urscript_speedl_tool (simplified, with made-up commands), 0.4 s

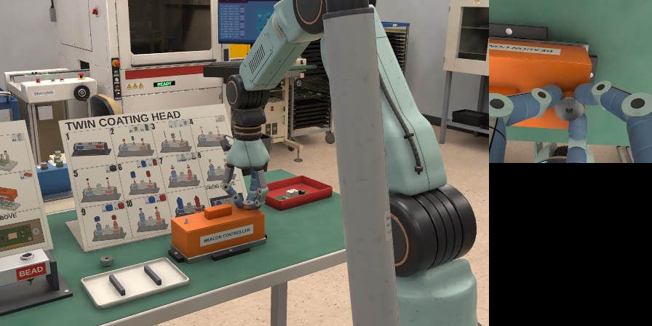R 7 445 1170, 0 100 -1, 99 0 11, 19, tips 0 -17 146, 14 5 145, -13 16 145. Base. Camera 1394, 0 29 96, 100 0 0

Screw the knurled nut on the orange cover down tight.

speedl(in_tool([0.000, 0.000, 0.000, 0.00, 0.00, 0.00]), a=5)
rq_move(199)
set_thumb([0.000, -0.034, 0.007])
set_index([0.032, 0.013, 0.006])
set_middle([-0.030, 0.033, 0.009])
set_base([0.000, 0.000, 0.000])
